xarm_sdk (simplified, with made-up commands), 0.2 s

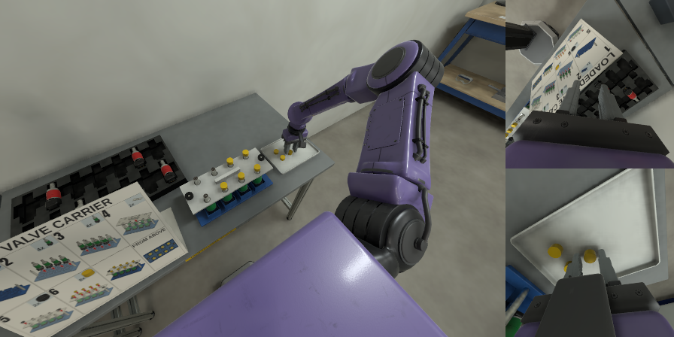R 464 -477 29, 0 0 -100, -26 -97 0, 33. L 461 420 330, 0 0 -100, 83 56 0, 36. Base. Head -33 56. Camera 110 -39 667, 47 -30 -83, -54 -84 0
right.set_servo_cartesian([464.4, -477.5, 29.0, -179.9, -0.1, -14.9])
right.set_gripper_position(297)
left.set_servo_cartesian([461.3, 420.4, 329.8, -179.9, 0.0, 124.3])
left.set_gripper_position(327)
base.move(0.0, 0.0, 0.0)
head.move(-32.9, 56.0)

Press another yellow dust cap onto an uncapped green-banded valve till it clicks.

right.set_servo_cartesian([464.5, -477.5, 18.9, -179.9, -0.2, -14.9])
left.set_servo_cartesian([461.0, 420.6, 329.8, -179.9, 0.0, 124.3])
